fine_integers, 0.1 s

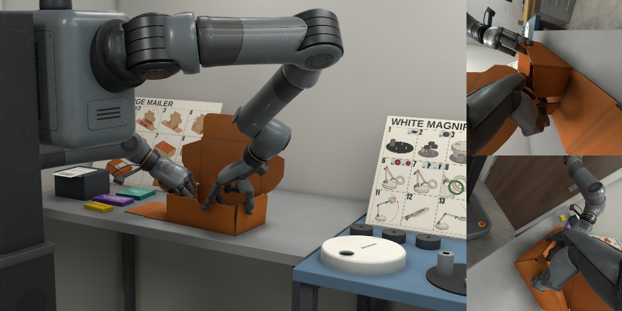R 475 -97 64, 29 10 -95, -34 94 -1, 67, tips 19 12 124, 30 118 118, 6 72 125, -13 40 67. L 528 108 35, 63 0 -78, -3 100 -2, 0, tips 17 -38 107, 24 -52 108, 6 -45 62, -14 -43 57. Base. Camera -766 -1059 494, 77 60 -19, 62 -79 1
47536,-9714,6358,-4979,27897,659,6699,1908,1159,12405,3040,11835,11771,560,7181,12473,-1312,4039,6662,52844,10771,3468,-481,24607,-120,0,1658,-3841,10667,2443,-5247,10835,560,-4539,6232,-1358,-4313,5651,0,0,0

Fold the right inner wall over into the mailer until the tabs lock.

47549,-10966,4935,-4749,28400,586,5199,1950,1539,12400,3004,11515,11944,560,6593,12515,-1314,4038,6672,52931,10821,2638,-471,24686,14,0,2245,-5526,9593,2341,-3824,9758,560,-4477,6399,-1350,-4322,5653,-1,0,-5
